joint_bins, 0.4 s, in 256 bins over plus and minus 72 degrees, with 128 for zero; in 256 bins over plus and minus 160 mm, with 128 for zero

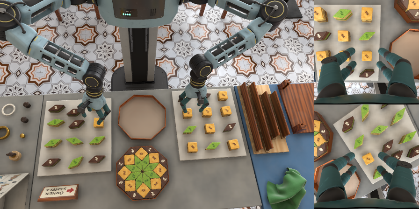R joints 110 44 -126 119 -109 69 19, 460 -201 905, 28 -17 -94, -51 -86 0, 51, tips 19 -34 131, 19 34 131, -19 34 131, -19 -34 131. L joints 98 62 -117 128 -118 66 -16, 437 214 896, 33 0 -94, 0 -100 0, 51, tips 19 34 131, 19 -33 131, -19 -33 131, -19 33 131. Torso joints 704. Base. Camera 823 -18 1808, -40 8 -91, 7 100 6

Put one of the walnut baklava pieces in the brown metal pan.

113 135 128 128 104 116 106 117 128 128 128 128 128 128 128 128 128 128 128 128 119 125 123 125 110 121 138 117 128 128 128 128 128 128 128 128 128 128 128 128 129 128 128 128
